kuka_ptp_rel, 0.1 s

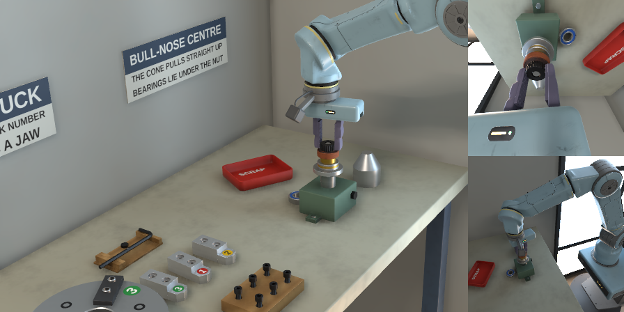R joints -17 27 -27 91 -8 76 43, 574 -20 143, 0 0 -100, 98 21 0, 28. Torso joints 423. Camera -92 1119 680, 56 -73 -39, -80 -59 -5

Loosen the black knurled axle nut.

PTP_REL {A1 1.75, A2 -0.50, A3 3.06, A4 0.24, A5 -1.57, A6 -0.34, A7 -10.54}
GRIP(0.0)
